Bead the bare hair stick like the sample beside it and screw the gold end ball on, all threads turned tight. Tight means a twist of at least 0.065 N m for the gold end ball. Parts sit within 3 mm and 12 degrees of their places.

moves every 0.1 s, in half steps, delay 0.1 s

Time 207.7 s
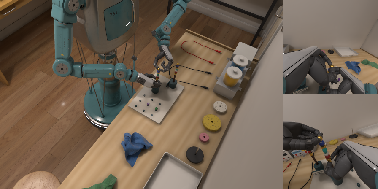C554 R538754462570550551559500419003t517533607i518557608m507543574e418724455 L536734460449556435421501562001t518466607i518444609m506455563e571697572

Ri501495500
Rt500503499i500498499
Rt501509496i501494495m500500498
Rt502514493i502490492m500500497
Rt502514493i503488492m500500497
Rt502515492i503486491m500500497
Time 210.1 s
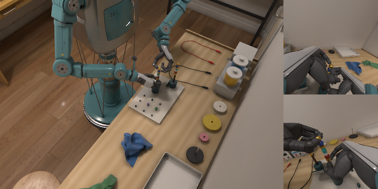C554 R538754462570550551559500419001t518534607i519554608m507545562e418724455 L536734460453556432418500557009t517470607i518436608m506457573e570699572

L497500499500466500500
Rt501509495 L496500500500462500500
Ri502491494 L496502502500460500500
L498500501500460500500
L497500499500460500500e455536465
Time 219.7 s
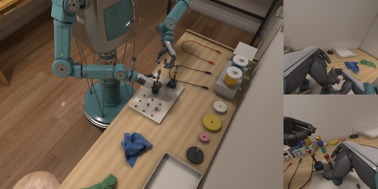C554 R537754461569550552561500420016t517525606i517569608m507543574e417723454 L540725465447556437424501565014t517474607i518433608m507457574e576688577

R467500476 L534432539e524438546
R448498462 L530434536e519440544
R435490453 L526444532
R430474448 L521460523
R434460451 L514474513
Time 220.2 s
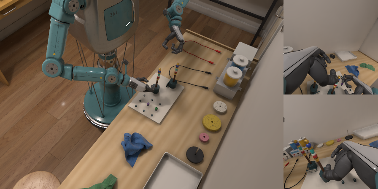C554 R524752451569550552560500420016t517525606i517569608m507543574e405715446 L548710474447556437424500565014t517474607i518433608m507457574e580675588

R438454455 L505488506
R449456463
R463468472
R477480482
R489492492
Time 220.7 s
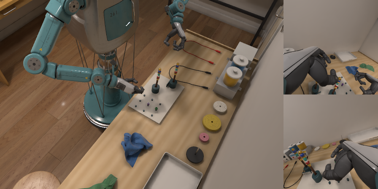C554 R512742443569550552561500420016t517525606i517569608m507543574e393703439 L549708475446556437424500565014t517474607i518433608m507457574e580673589

hold
hold
hold
hold
hold
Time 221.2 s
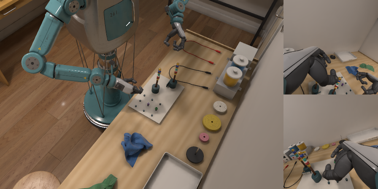C554 R511742442569550552561500420016t517525606i517569608m507543574e393702438 L549708475446556437424500565014t517474607i518433608m507457574e580673589

hold
hold
hold
hold
hold
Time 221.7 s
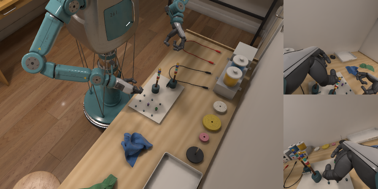C554 R511742442569550552561500420016t517525606i517569608m507543574e393702438 L549708475446556437424500565014t517474607i518433608m507457574e580673589

done
